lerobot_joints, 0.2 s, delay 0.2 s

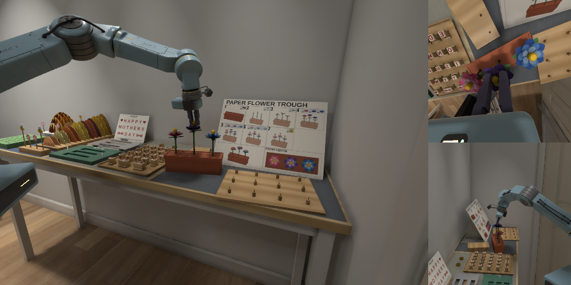R joints -34 57 -54 71 -98 -79 -49, 714 129 970, 19 18 -97, 73 -68 1, 13. Torso joints 507. Camera 538 -556 1084, 33 91 -26, 94 -34 2
{"j1.pos": -34.1, "j2.pos": 56.6, "j3.pos": -53.7, "j4.pos": 71.3, "j5.pos": -98.3, "j6.pos": -79.0, "j7.pos": -48.6, "grip.pos": 17, "t1.pos": 507.1}

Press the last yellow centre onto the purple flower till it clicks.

{"j1.pos": -34.1, "j2.pos": 56.6, "j3.pos": -53.7, "j4.pos": 71.3, "j5.pos": -98.3, "j6.pos": -79.0, "j7.pos": -48.6, "grip.pos": 38, "t1.pos": 507.1}
